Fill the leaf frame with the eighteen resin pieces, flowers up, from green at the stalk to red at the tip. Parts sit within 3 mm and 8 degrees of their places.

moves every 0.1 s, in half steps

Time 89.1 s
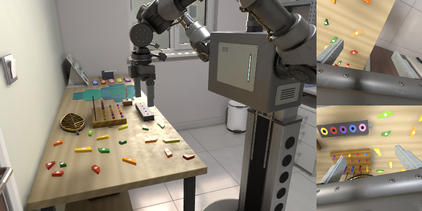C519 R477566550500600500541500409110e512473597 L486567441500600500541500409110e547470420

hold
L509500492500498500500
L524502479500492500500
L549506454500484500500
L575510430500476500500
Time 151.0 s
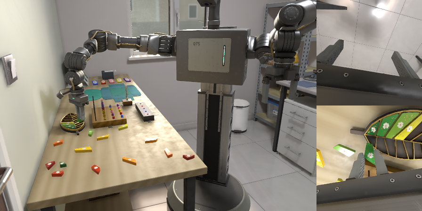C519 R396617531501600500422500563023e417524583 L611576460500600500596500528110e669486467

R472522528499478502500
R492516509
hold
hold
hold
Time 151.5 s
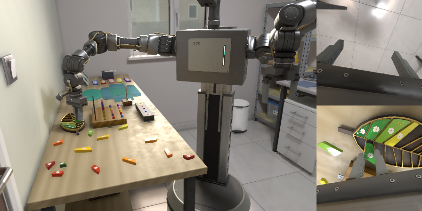C519 R393620534500600500417500555023e416525585 L611576460500600500596500528110e669486467

hold
R500502500500498500500
R500506500
R499508502
R499510502
R499510502
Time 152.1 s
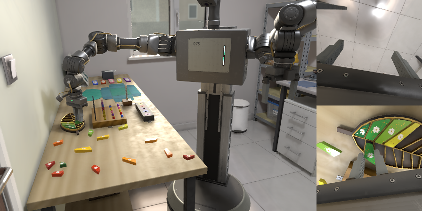C519 R393622534500600500416500554023e416526585 L611576460500600500596500528110e669486467

R500510500e499516497
R500510500e498520503
R501510503e500514500
R499510502e501508498
R500508500e500508500
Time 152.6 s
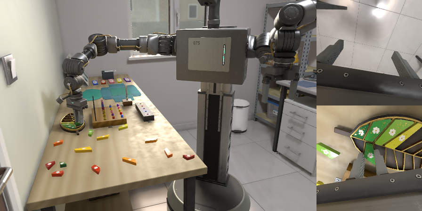C519 R393624535500600500416500554023e416529585 L611576460500600500596500528110e669486467

R500510500
R500508500
R500508500
hold
R500502500
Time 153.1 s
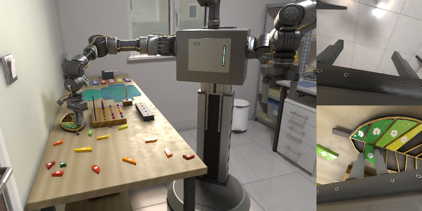C519 R393627535500600500416500554023e416531585 L611576460500600500596500528110e669486467

hold
hold
R500500500500500500510
R500500500500500500509
hold
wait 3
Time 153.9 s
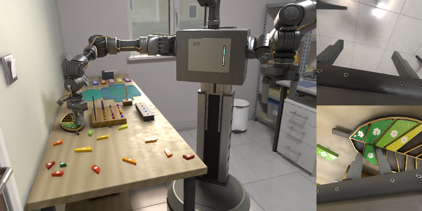C519 R393627534500600500416500554032e416531585 L611576460500600500596500528110e669486467

R503484499
R508470493500494500508
R528466472500476500500
R549472450501456498500
R561484434500444500500
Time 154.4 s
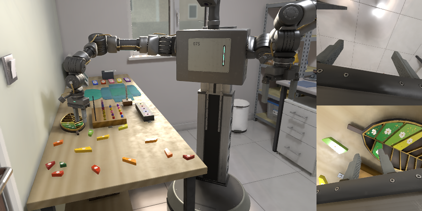C519 R398621529500600500409500540040e416528582 L611576460500600500596500528110e669486467

R567496428502440501500
R563510435502444501500
R551518447501454498500
R531524470498472499500e510502462
R512524486498488499500e505502484
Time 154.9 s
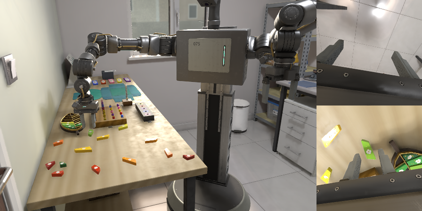C519 R411623514500600501400500499040e419527568 L611576460500600500596500528110e669486467

R503516499e502504492
R499506502e499508502
hold
hold
R501498498
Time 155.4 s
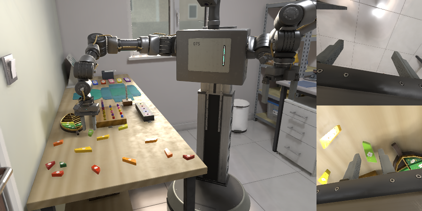C519 R412626514500600500400500497040e419528568 L611576460500600500596500528110e669486467

hold
hold
R501508498
R499516497
R498520499
R500518500
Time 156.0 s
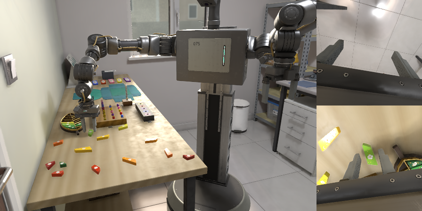C519 R412628514500600500400500497040e419529567 L611576460500600500596500528110e669486467

R500512500
R500504500
hold
R500498500500500500460
R500500500
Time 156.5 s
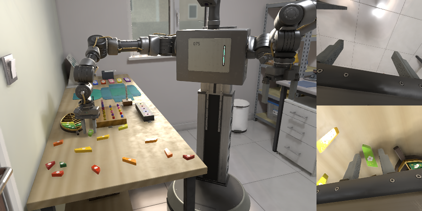C519 R412630514500600500400500497039e419530567 L611576460500600500596500528110e669486467

hold
hold
hold
hold
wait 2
R499480502500506500500
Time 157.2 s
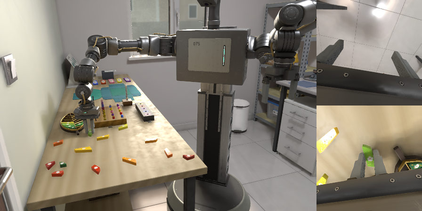C519 R412630514500600500400500498019e419530567 L611576460500600500596500528110e669486467

R497462505500516500500
R493452512500542500500
R487458518500568500500
R483470522500584500500
R483480522500588500500
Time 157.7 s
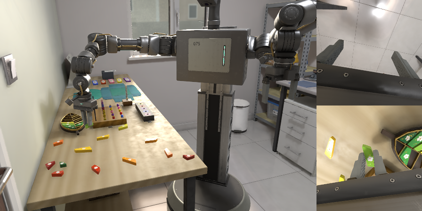C519 R409620518500600500412500547019e418527573 L611576460500600500596500528110e669486467

R483486522502590501500e495498520
R484490523502590501500e496500519
R483492522500590500500e496500523
R484494523500588500500
R483494522500588500500
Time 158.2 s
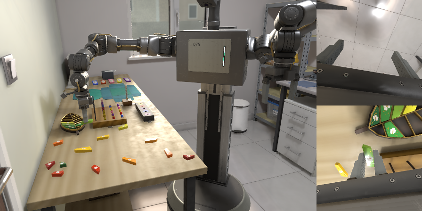C519 R405617524500600500472500596019e417528579 L611576460500600500596500528110e669487468

R482496524500590500500e497498517
R483500522500590500500e498494515
R484500523500590500500
R484500523500590500500
R483498522500590500500
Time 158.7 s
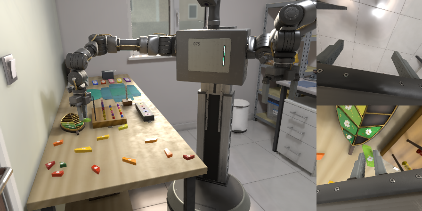C519 R400617529500600500550500587019e416528584 L611576460500600500596500528110e669486467

R482500524500588500500e499498518
R483500522500588500500e499490518
R484500521500590500500
R485500522500590500500
R483504525500590500500
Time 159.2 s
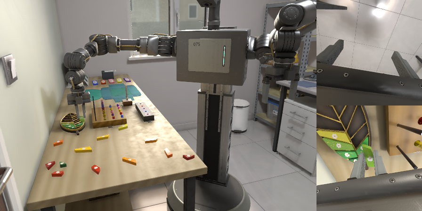C519 R396617535500600500597500525019e416529589 L611576460500600500596500528110e669486467

R482504524500590500500
R483506522500590500500
R484506521500588500500
R485508522500582500500e499502513
R486512520500574500500e500504512
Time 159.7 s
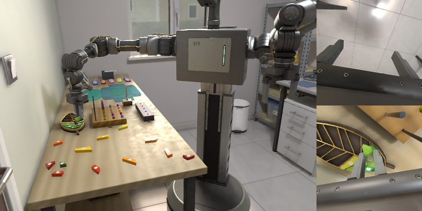C519 R392619541500600500587500451019e416532593 L611576460500600500596500528110e669486467

R490518513500552500500
R495522509500530500500
R499512502
hold
R500500500
hold
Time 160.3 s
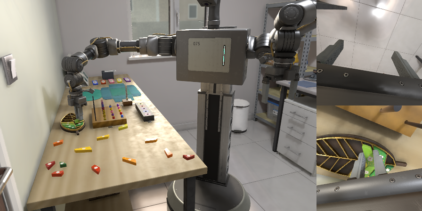C519 R390623543500600500576500435019e416533594 L611576460500600500596500528110e669486467

hold
R500502500
R501504498500502500500
R501508498
R501510498
R502510501
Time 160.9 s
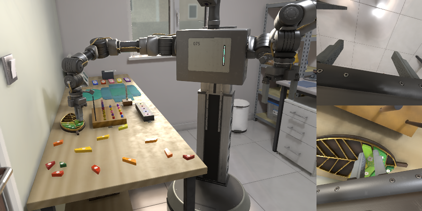C519 R391624542500600500576500434019e416534593 L611576460500600500596500528110e669486467

R501510503
hold
R500502500
hold
hold
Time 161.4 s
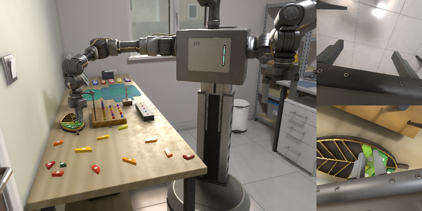C519 R391626543500600500576500435019e416535593 L611576460500600500596500528110e669486467

R500500500
R500500500500500500510
R500500500500500500509
hold
hold
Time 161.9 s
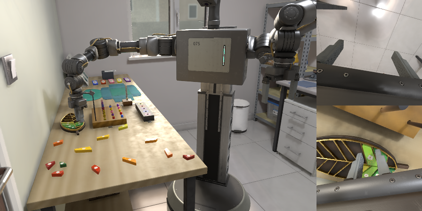C519 R391626542500600500576500435028e415535593 L611576460500600500596500528110e669486467

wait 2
R503488495500494500500
R507476483500484500514
R519474458502462501500
R531482437502442501500
R540490426500428500500
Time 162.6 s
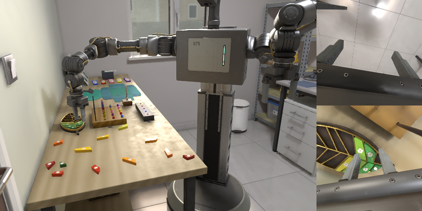C519 R394621535500600500589501455042e416533587 L611576460500600500596500528110e669486467

R544494428501422498500e504484440
R546496436500418500500e510484443
R549496443500418500500e509484452
R552498454500418500500
R552496461500418500500
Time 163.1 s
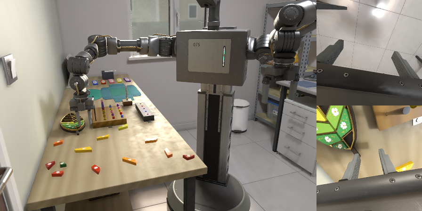C519 R406620519500600500597500525042e418529574 L611576460500600500596500528110e670487468

R555498469501416498500
R557500477501416498500
R560500488500416500500
R559500497498418499500e502486497
R563500506499418497500
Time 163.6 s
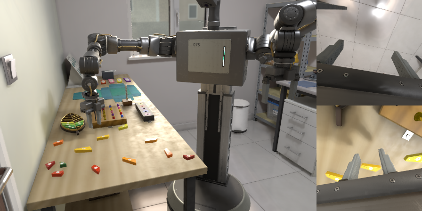C519 R420620514499600500554500584042e419527569 L611576460500600500596500528110e669487468

R564500514501416498500
R565502523500416500500
R565504531500418500500
R569504540500420500500
R568506546501422498500e497494510
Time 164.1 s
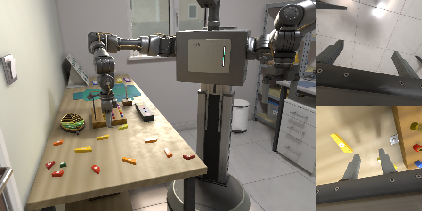C519 R436621519499600500490500599042e419526571 L611576460500600500596500528110e669487468

R563508550501428498500
R555512548501438498500
R538520534501458498500
R519522515500480500500
R506516506500494500500
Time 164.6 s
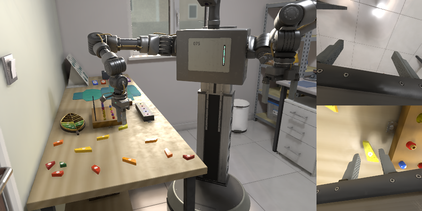C519 R450625529500600500441499581042e418527572 L611576460500600500596500528110e669486467

R501508503
hold
hold
hold
R500508500
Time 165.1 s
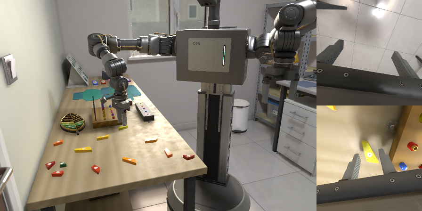C519 R450626529500600500440499580042e418528572 L611576460500600500596500528110e669486467

R498516499500502500500
R498520499
R500518500
hold
R500504500
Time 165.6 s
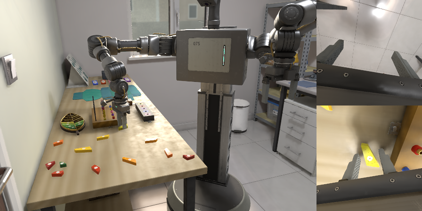C519 R449630529500600501441499581042e418530571 L611576460500600500596500528110e669486467

hold
R500500500500500500460
R500500500500500500460
R500500500500500500460
hold
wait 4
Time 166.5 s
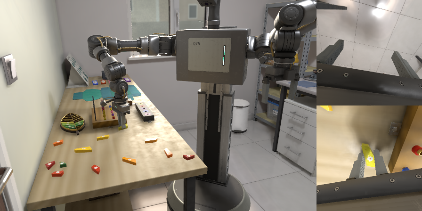C519 R449630529500600501441499581022e418530571 L611576460500600500596500528110e669486467

R497480498
R487462490
R456452468500498500500
R421452448500494500500e503466502
R394462439500490500500e503468499
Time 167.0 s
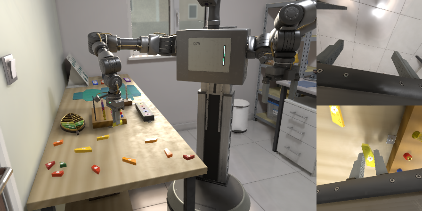C519 R441621524500600500440500580022e418525573 L611576460500600500596500528110e669486467

R380474447500488500500
R371486467500488500500
R369492491499488502500
R372498526499486502500
R381502559499486502500
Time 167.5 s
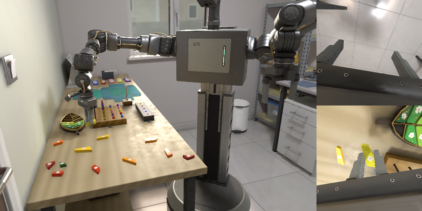C519 R409617518501600500431500572022e418523573 L611576460500600500596500528110e669486467

R396506585499486502500
R412506601499488502500
R432510606501490503500
R448516599502492501500
R468520567
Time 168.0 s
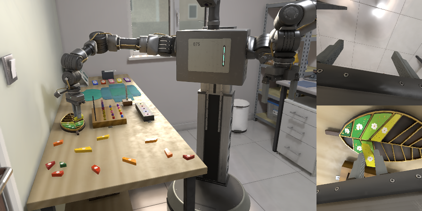C519 R388619543500600500424500565022e416526592 L611576460500600500596500528110e669486467

R485522535500498500500
R496516511
hold
hold
hold
hold
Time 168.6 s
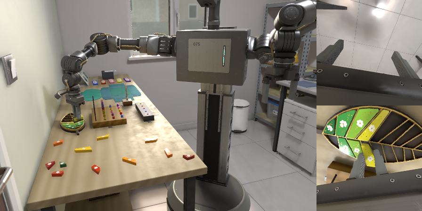C519 R386623547500600500424500564022e416528595 L611576460500600500596500528110e669486467

hold
R501504498
R501508498
R500510500e499512497
R498510499e498516503
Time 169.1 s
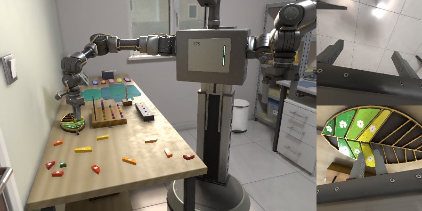C519 R386624547500600500423500564022e416529594 L611576460500600500596500528110e669486467

R499510502
R500508500
hold
R501502498
R500500500
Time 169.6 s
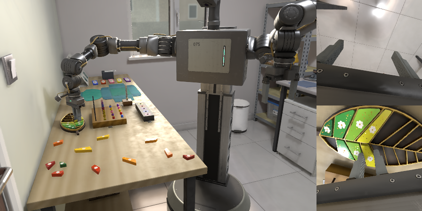C519 R386626547500600500423500564022e416531594 L611576460500600500596500528110e669486468

hold
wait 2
R500500500500500500510
R500500500500500500509
hold
hold
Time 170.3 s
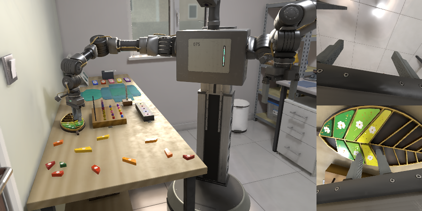C519 R386626547500600500423500564031e416531594 L611576460500600500596500528110e669486467

hold
hold
R504482498
R511466488500502500505
R536460461500508500500
R566466434500516500500
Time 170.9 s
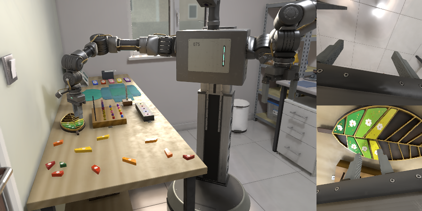C519 R391620542500600500426500567036e416529594 L611576460500600500596500528110e669486467

R584476414500520500500
R588486407500520500500
R591496407500522500500e510488418
R590500408500522500500e513492417
R592504408501522498500e519500407
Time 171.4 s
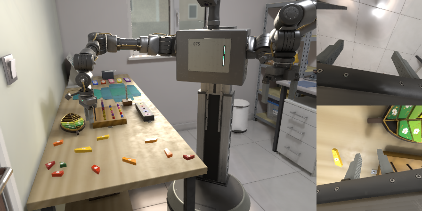C519 R411617520499600500439500579036e417526577 L611576460500600500596500528110e669486467

R590510408501522498500e522506409
R581520415500520500500
R569532429500518500500
R543534458
R516532484498504499500
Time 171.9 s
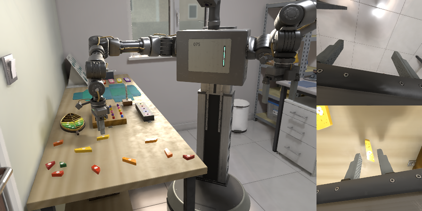C519 R430624501500600501452499588036e423530556 L611576459500600500596500528110e669486468

R501520498
hold
hold
hold
R500508500
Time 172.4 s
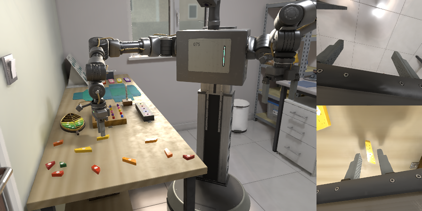C519 R430626501500600500452500588036e423532556 L611576460500600500596500528110e669486468

R500518500500498500500
R499522502
R499518502
R500510500
hold
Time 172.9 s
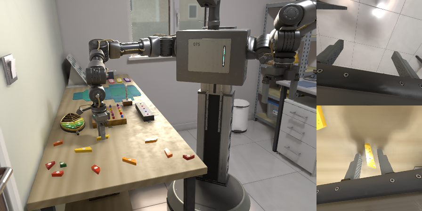C519 R430630501500600500452500587036e423534555 L611576460500600500596500528110e669486468

hold
R500500500500500500464
hold
hold
hold
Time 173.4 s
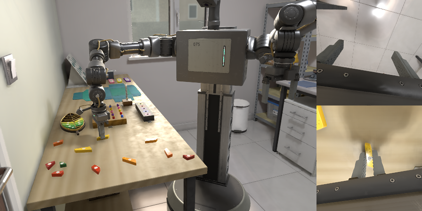C519 R430630501500600500452500587015e423534555 L611576460500600500596500528110e669486468

hold
hold
R496480502500502500500
R488462505500510500500
R465452512500532500500
R443456523500556500500
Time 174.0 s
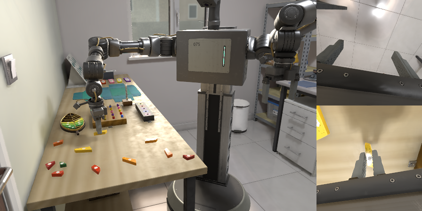C519 R425623502500600500465500594015e422531557 L611576460500600500596500528110e669486468

R427464530500572500500e485476538
R426478536500578500500e488474537
R427486539500578500500
R432490542500578500500
R436490546500580500500e488498541
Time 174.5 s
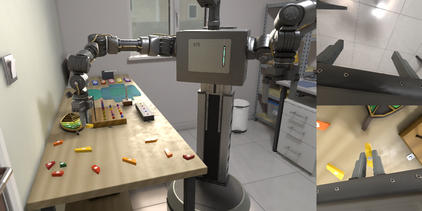C519 R407617512500600500533500594015e419528567 L611576460500600500596500528110e670487468

R441498551502580501500e489492540
R444498553500580500500e489496542
R447498557499580502500
R452500563502582501500
R458502566502580501500
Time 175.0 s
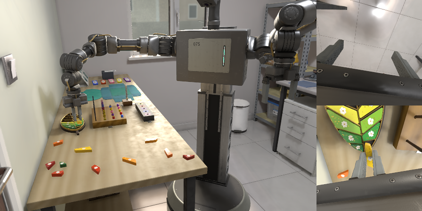C519 R393617527500600500588500548015e417529579 L611576460500600500596500528110e669486467

R461502568500580500500
R465502572500580500500
R470504577500580500500
R473508579500578500500
R480510574500572500500
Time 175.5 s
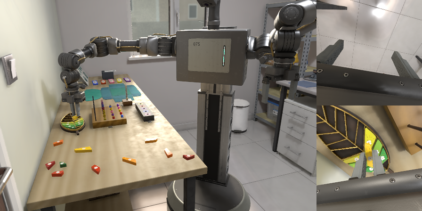C519 R385619547500600500598500480015e416532594 L611576460500600500596500528110e669486467

R485514565500562500500e499504555
R490518545500542500500
R496520523500522500500
R499516509
hold
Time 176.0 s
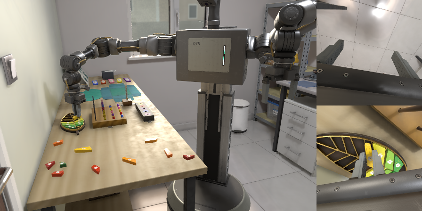C519 R384623555500600500589500455015e416534602 L611576460500600500596500528110e669486467

hold
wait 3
R501504498
R503508499500502500500
R502510501
R502508501
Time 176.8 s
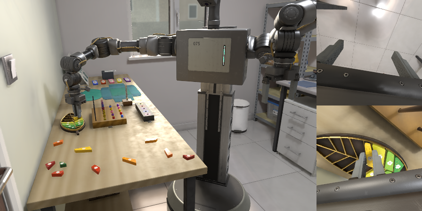C519 R384624555500600500589500454015e416534602 L611576460500600500596500528110e669486467

R500508500
R500508500
R500506500
hold
hold
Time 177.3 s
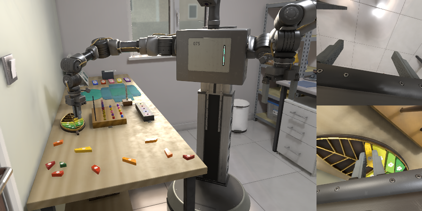C519 R384626555500600500589500454015e416535601 L611576460500600500596500528110e669486467

hold
R500500500500500500510
R500500500500500500509
hold
hold
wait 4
